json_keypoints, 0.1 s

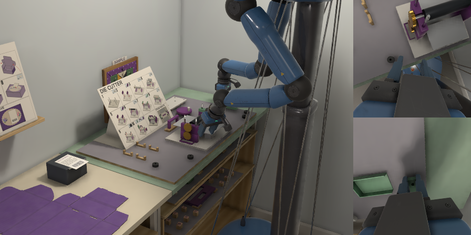R 411 -388 36, 0 -1 -100, 5 -100 1, 21. L 232 158 126, 43 -25 -87, -50 -87 0, 46. Base. Camera -625 1845 1001, 47 -79 -39, -86 -52 1
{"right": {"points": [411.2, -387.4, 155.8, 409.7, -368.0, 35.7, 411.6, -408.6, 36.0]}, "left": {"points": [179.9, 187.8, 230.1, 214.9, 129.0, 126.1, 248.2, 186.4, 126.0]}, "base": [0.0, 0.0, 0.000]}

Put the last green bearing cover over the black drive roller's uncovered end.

{"right": {"points": [411.6, -362.7, 186.6, 410.5, -353.7, 66.5, 411.5, -373.7, 66.7]}, "left": {"points": [179.7, 188.0, 230.0, 214.8, 129.2, 126.1, 248.0, 186.6, 126.0]}}
